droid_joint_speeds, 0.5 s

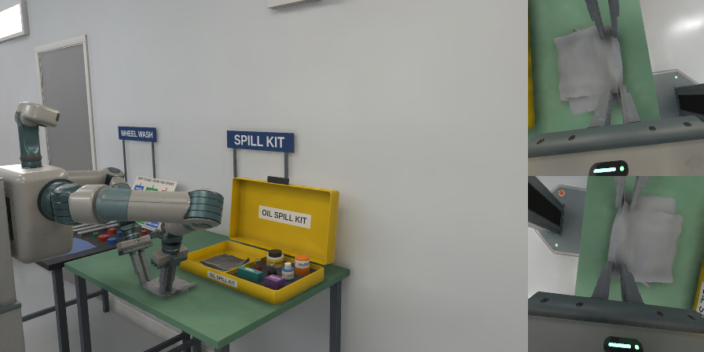R joints 96 64 -124 138 -106 54 -16, 386 -254 29, 0 26 -96, 100 0 0, 18. L joints 87 12 -112 124 60 -52 32, 388 -115 28, 0 -42 -91, -100 0 0, 18. Torso joints 732. Base. Camera -503 -1559 697, 73 66 -16, 67 -74 -1

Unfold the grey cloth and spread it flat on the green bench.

[0.21, 0.10, 0.00, -0.01, 0.29, 0.05, -0.23, 0.80, 0.26, -0.04, 0.01, -0.01, 0.39, -0.01, -0.38, 0.81, 0.001, 0.000, 0.000, 0.000]
